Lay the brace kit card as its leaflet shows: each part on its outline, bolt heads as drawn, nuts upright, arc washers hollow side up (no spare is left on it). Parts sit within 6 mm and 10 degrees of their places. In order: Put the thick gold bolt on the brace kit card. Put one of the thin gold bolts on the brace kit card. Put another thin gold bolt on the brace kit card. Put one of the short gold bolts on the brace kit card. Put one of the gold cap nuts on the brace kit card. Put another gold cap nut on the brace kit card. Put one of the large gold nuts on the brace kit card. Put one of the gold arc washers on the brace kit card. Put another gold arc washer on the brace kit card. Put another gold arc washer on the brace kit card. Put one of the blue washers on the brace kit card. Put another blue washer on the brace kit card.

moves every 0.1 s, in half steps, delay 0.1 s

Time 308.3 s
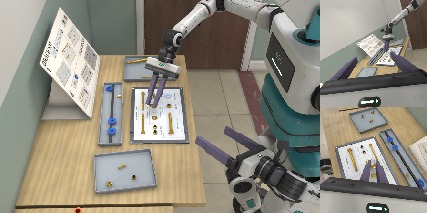C541 R499742527472581448411500546019e567671617 L545699450432507573571533563128e658727406

R504530499
R500518500
R500512500
hold
hold
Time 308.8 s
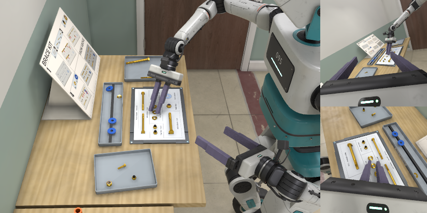C541 R501749527473581448411500546019e566673617 L545699450432507573571533563128e658728406

hold
hold
R501502502500502500522
hold
R500502500502500499500
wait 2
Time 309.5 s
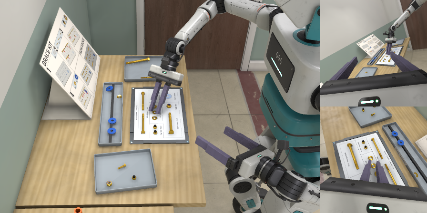C541 R501749528472581448412500547019e567673617 L545699450432507573571533563128e658728406

R502502499
R503494500
R503480505
R496460505498502501500
R486444498498508501500
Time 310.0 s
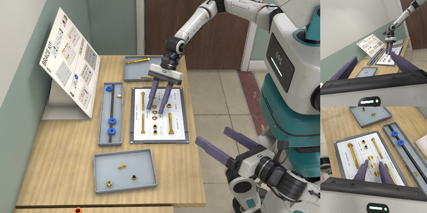C541 R501748528473581448412500547041e567672617 L545700450432507573571533563128e658728406

R466442482500516500500
R442454462502524499500
R426470447500528500500
R422482440500530500500
R422490440501532502500e437492424
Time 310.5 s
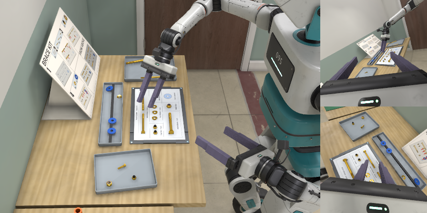C541 R489735521464581453421500561041e559669611 L545699450432507573570533563128e658728406

R420496439501532502500e439494416 Le500500500
R427502444500528500500e450502418
R435508453500524500500e459506424 Le498504497
R448512463501518502500
R464516474501512502500
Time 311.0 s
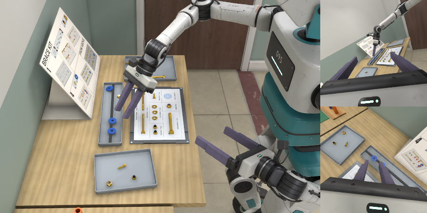C541 R469734506454582465440501580041e544668589 L545700450432507573571533563128e659727406

R477512484500508503500
R488510494
R496506498
R500502500500500500500
hold
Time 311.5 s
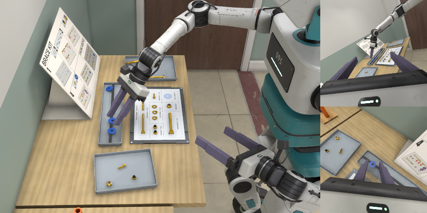C541 R463737502451581468445500584041e541670582 L545699450432507573571533563128e658728406

hold
R494520495
R489538491
R488544489
R490536492
R494528495
